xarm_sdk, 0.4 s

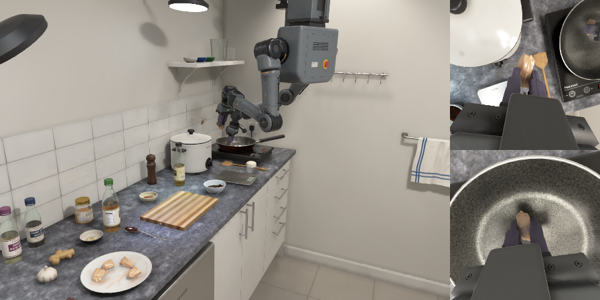R 586 -15 88, 24 8 -97, 39 -92 2, 19. L 416 210 285, 37 -1 -93, -3 -100 0, 18. Base. Camera -1133 1549 708, 72 -64 -28, -66 -75 1
right.set_servo_cartesian([586.5, -14.6, 87.8, 178.9, -14.9, 23.3])
right.set_gripper_position(171)
left.set_servo_cartesian([416.1, 209.7, 284.5, -180.0, -22.0, -1.6])
left.set_gripper_position(160)
base.move(0.0, 0.0, 0.0)

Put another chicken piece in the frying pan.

right.set_servo_cartesian([586.6, -14.4, 88.0, 178.9, -14.8, 23.3])
right.set_gripper_position(349)
left.set_servo_cartesian([416.1, 209.7, 284.6, -180.0, -22.0, -1.6])
left.set_gripper_position(148)
base.move(0.0, 0.1, 0.0)
